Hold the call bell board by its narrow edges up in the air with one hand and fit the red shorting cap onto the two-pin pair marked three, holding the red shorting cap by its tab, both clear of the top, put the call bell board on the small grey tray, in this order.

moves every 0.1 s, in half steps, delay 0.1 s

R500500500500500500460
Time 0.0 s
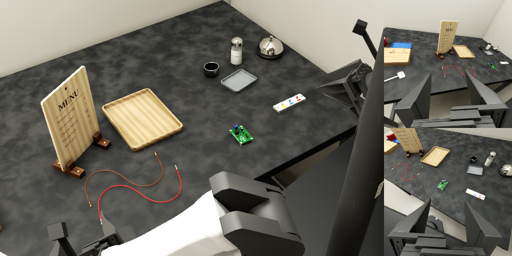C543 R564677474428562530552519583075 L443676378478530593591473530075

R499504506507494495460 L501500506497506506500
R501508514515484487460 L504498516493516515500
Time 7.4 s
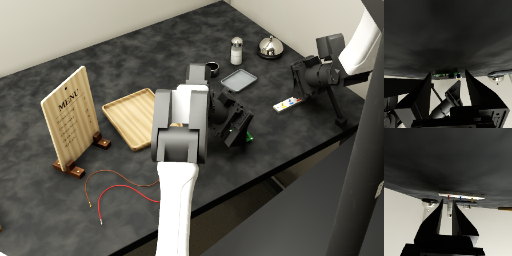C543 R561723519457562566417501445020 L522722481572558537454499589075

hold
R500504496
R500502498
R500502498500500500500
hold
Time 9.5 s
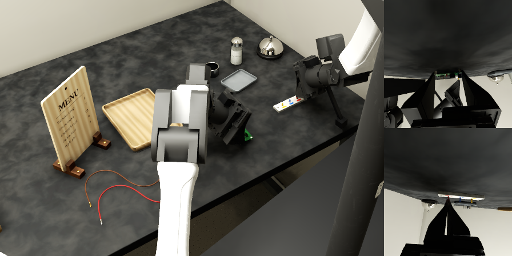C543 R562723519457562565417501445000 L522721482572558538454498589059

R504458504502492502500 L504456504502498500500
R502450502500484504500 L503442508500494500500
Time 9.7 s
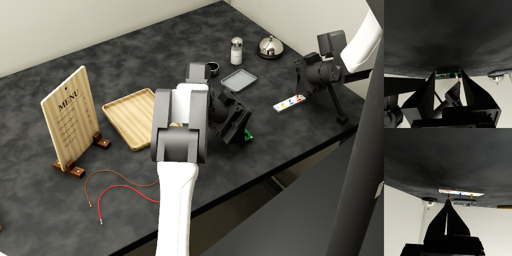C543 R562720518456562565417500444000 L522720481572559537454500589059

R494440497499472506500 L503428508500490502500
R477432484499458510500 L494424501498488504500
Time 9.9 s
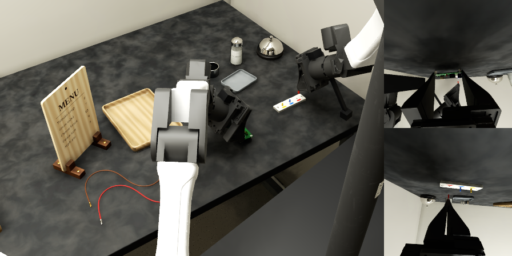C543 R562716518452562562421499439000 L522718481571560537452502588059

R461430466497446512500 L481432490494484503500
R445438449497438512500 L474444479490484503500
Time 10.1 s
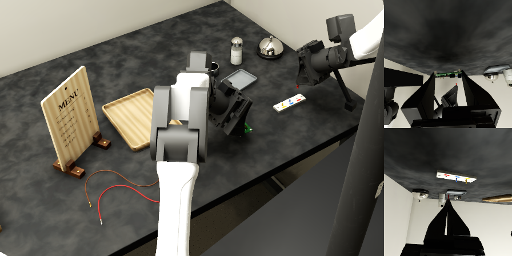C543 R559710516440561552431495427000 L520712480568562539448503585059

R433450439497434512500 L469456471487484505500
R432464435495434514500 L461462466487482505500
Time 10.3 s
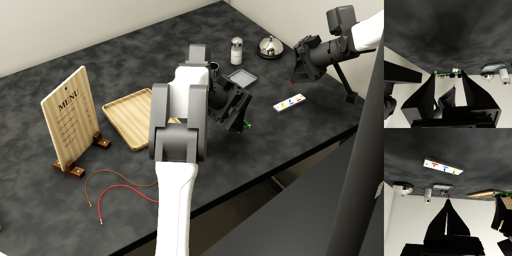C543 R554705510428559537449491415000 L519708478566564540444506583059

R430472435493436513500 L461464466487482505500
R428476435493436513500 L461464466487482505500
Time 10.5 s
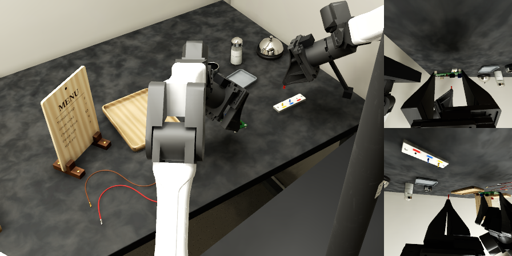C543 R547702504420556519469488406000 L515706475562567540440508579059

R428472435493434513500 L463464466489482505500
R430470435495436514500 L465466467489484505500
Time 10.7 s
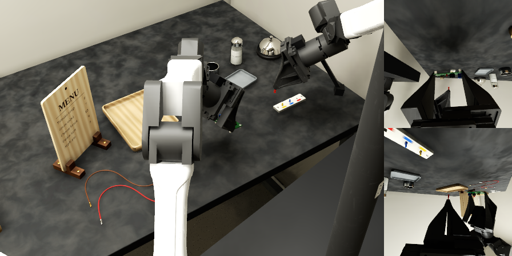C543 R540700497415553500491484402000 L512703472559570541435511576059

R430470433495436514500 L469466467492484503500
R432470433495436512500 L474470473494486503500
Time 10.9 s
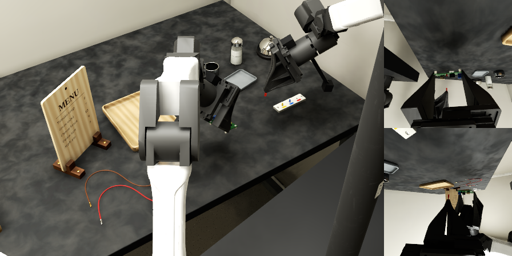C543 R533697491415549480513483402000 L509701469556572541432513572059

R432470435493436511500 L478474478494490503500
R433472439495440512500 L483480486496492502500
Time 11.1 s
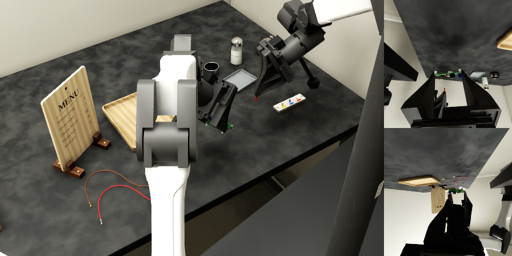C543 R527694484420546461534482408000 L507699467554574541429514569059

R439476444493444511500 L485482491
R450480453495456510500
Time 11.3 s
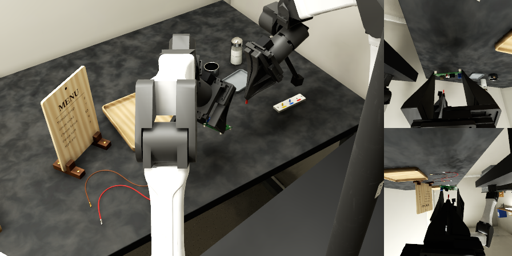C543 R521691478428542445553482417000 L506699465553575540428515567059

R459486464495466508500
R470490473497476506500
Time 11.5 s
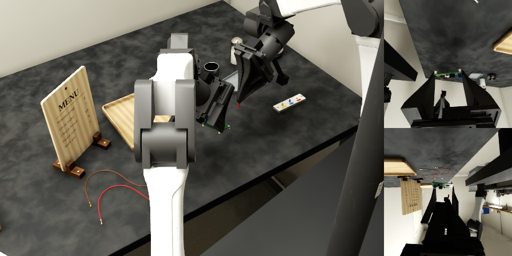C543 R517689474436540435564482426000 L505698465553575541427515567059

R476494482497482506500
R485496489498490504500
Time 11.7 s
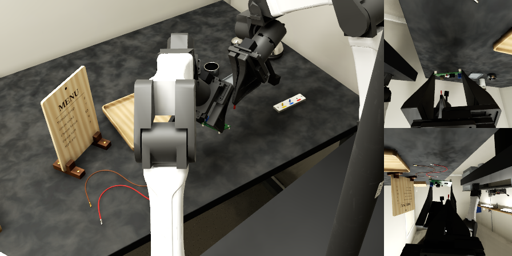C543 R515689472440538430570483431000 L505698465553575541427515567059

hold
hold
